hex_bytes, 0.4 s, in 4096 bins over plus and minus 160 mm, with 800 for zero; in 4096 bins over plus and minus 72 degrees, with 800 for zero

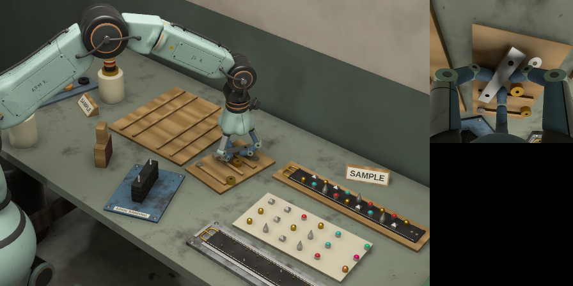R 77 1120 1512, -1 100 0, 41 0 -91, 26, tips 0 -23 131, 17 11 130, -17 11 130. Base. Camera 1133, 1 58 81, 100 -2 0

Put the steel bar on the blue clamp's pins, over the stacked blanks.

7F980677F800800800EFB8008267FC7F57E87FA8167E6800800800800
